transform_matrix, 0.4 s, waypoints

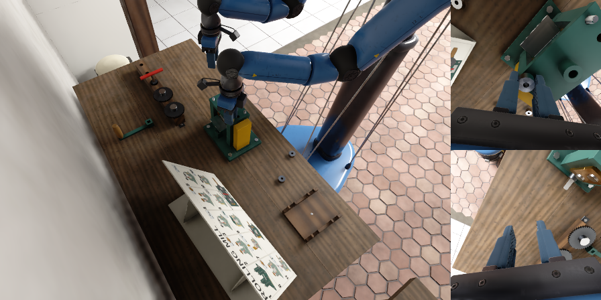R 510 -215 190, 0 1 -100, 61 79 1, 34. L 560 46 175, -1 0 -100, -76 -65 0, 24. Base. Camera 806 559 880, -21 -49 -85, -91 42 -1
right matrix: -0.790 0.614 0.002 0.510 0.614 0.790 0.007 -0.215 0.003 0.006 -1.000 0.190; gripper: 0.034
left matrix: 0.650 -0.760 -0.006 0.560 -0.760 -0.650 0.003 0.046 -0.007 0.003 -1.000 0.175; gripper: 0.024
base: 0.000 0.000 0.000

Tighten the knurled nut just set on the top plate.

left matrix: 0.554 -0.833 -0.002 0.561 -0.833 -0.554 0.008 0.047 -0.008 -0.002 -1.000 0.174; gripper: 0.000
